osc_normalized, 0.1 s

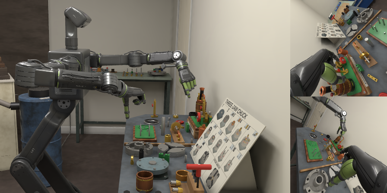R 364 -328 206, 27 30 -91, 61 68 40, 72, tips 15 -12 123, 15 105 124, 6 44 75, -10 40 66, -21 39 60. L 646 8 207, 26 0 -97, -3 100 -1, 38, tips 15 -10 125, 15 -83 126, 6 -43 75, -10 -40 66, -22 -39 59. Base. Camera 357 -1665 546, 3 98 -21, 100 -3 3

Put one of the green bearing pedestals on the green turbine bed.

[-0.002, -0.015, 0.000, 0.010, 0.002, 0.004, -0.49, 0.000, 0.000, 0.000, 0.000, 0.000, 0.000, 0.000, 0.000, 0.000, 0.000, 0.000, 0.000, 0.000, 0.000, 0.000, -0.003, -0.016, 0.002, 0.006, -0.001, 0.000, 0.21, 0.000, 0.000, 0.000, 0.000, 0.000, 0.000, 0.000, 0.000, 0.000, 0.000, 0.000, 0.000, 0.000, 0.000, 0.000, 0.000, -0.002, -0.001]
